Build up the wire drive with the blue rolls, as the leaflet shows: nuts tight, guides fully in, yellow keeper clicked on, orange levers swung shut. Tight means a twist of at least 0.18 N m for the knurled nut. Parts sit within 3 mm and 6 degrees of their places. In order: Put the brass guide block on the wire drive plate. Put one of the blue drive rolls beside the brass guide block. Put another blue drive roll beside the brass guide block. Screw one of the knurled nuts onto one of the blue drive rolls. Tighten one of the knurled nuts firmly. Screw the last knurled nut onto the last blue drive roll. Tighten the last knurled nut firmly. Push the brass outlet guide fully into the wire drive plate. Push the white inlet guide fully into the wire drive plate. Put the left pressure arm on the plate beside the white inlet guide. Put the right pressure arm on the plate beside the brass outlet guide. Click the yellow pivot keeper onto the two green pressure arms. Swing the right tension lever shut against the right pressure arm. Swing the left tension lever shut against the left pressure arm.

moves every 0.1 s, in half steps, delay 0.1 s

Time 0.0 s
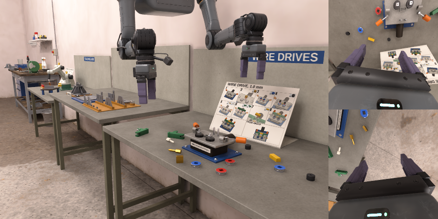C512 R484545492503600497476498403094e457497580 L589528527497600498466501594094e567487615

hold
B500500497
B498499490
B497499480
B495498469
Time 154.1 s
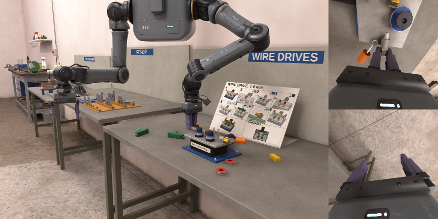C512 R381580562500600496409498460094e434532637 L530591557499600501418499443018e598487543

hold
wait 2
L502500499500500500515
L502500499497498500508
hold
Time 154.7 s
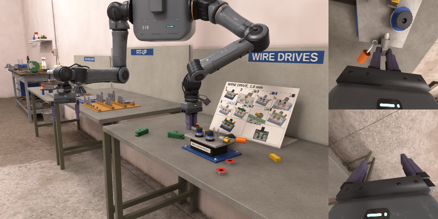C512 R381580562500600496409498460094e434532637 L530591557499600500418499443018e597488543

L502500499500500500500
hold
hold
hold
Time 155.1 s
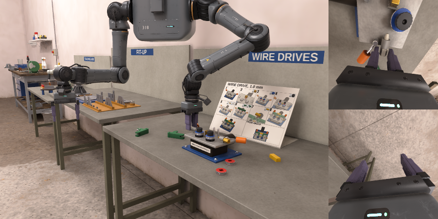C512 R381580562500600496409498460094e434532637 L531591557499600500418499442026e597487544

L500492500
L500478500
L500468503500508500500
L496462505499518498515
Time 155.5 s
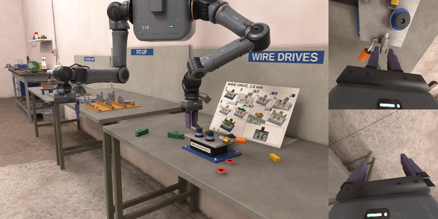C512 R381580562500600496409498460094e434532637 L531586558499600500417499445026e598486543

L493470511497532500500
L489484516498546501500
L490494520498554501500
L490498520497556500500
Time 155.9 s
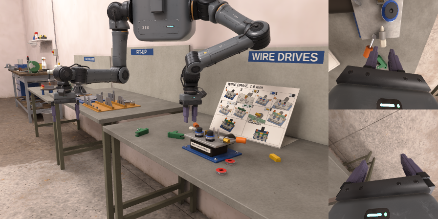C512 R381580562500600496409498460094e434532637 L529582561498600498404498474042e597485541

L489502521497558500500
L489504521497558500500e481502489
L489504521497558500500e480500488
L488506520497558500500
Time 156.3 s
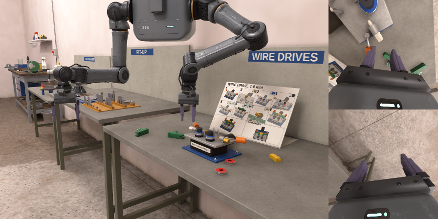C512 R381580562500600496409498460094e434532637 L526583565497600497402498518041e592486539

L489508521499558498500
L489508521499558498500
L490508520499558498500
L490510520499558498500
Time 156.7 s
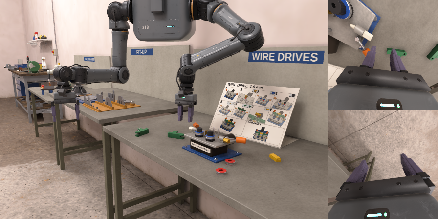C512 R381580562500600496409498460094e434532637 L524584570497600497420500560041e588487538

L489512521500558500500
L489514521500558500500
L489514521499558498500e466504489
L489514521499558498500e460504488
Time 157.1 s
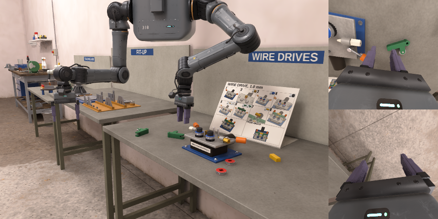C512 R382580562500600496409498460094e434532637 L522587575497600498454501589041e582489536

L488516520500558497500
L492518522500558497500
L490520523500558497500
L490522520500556497500
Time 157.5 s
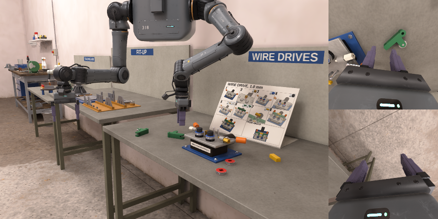C512 R382580562500600496409498460094e434532637 L519592580498600499497501600041e573490534

L490522520502556499500
L490522520502556499500
L491520517500548497500
L493520513500536497500e487518510
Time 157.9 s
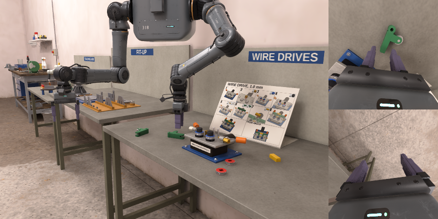C512 R381580562500600496409498460094e434532637 L517596584500600500537500593041e564492534

L496518508502522499500e505520514
L501514504500510500500
L500510500
L500506500
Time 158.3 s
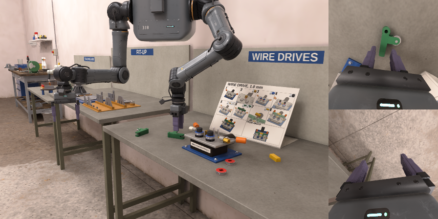C512 R381580562500600496409498460094e434532637 L516600585500600500547500588041e564495536

L501504502
hold
hold
L500506500500500500492
